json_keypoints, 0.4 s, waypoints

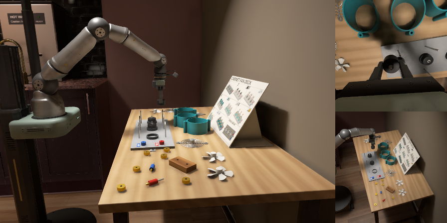R 612 130 136, 0 0 -100, -7 -100 0, 45. Camera 559 -1179 374, 7 97 -23, 100 -7 -2
{"arm": {"points": [611.8, 130.1, 256.0, 613.9, 162.7, 136.1, 609.6, 97.9, 136.0]}}

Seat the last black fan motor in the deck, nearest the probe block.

{"arm": {"points": [582.4, -22.0, 262.9, 586.0, 5.3, 142.9, 578.4, -49.2, 142.8]}}
